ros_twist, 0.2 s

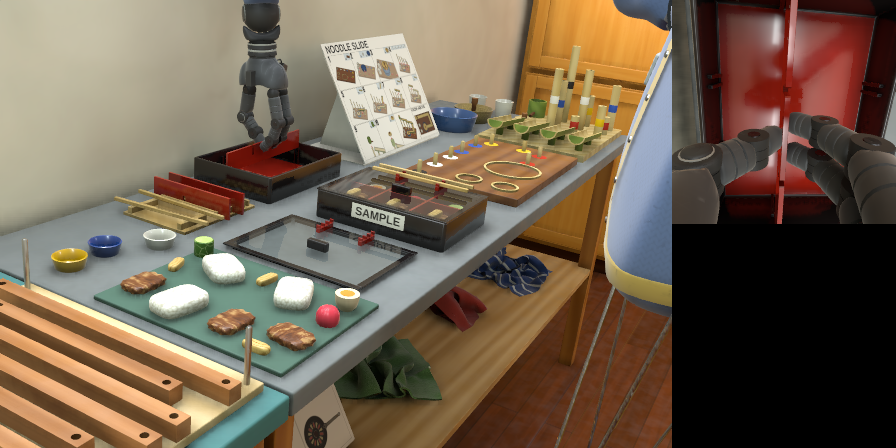R 887 -418 86, -8 -1 -100, -98 20 8, 0, tips 0 -11 176, 15 10 178, -15 11 178. Camera 197 1080 520, 30 -89 -35, -93 -35 8

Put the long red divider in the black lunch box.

twist: {linear: {x: -0.002, y: 0.003, z: -0.025}, angular: {x: 0.00, y: 0.00, z: 0.00}}
gripper: {position: 0.000}
thumb: {thumb_x: 0.000, thumb_y: 0.000, thumb_z: 0.000}
index: {index_x: 0.000, index_y: 0.000, index_z: 0.000}
middle: {middle_x: 0.000, middle_y: 0.000, middle_z: 0.000}
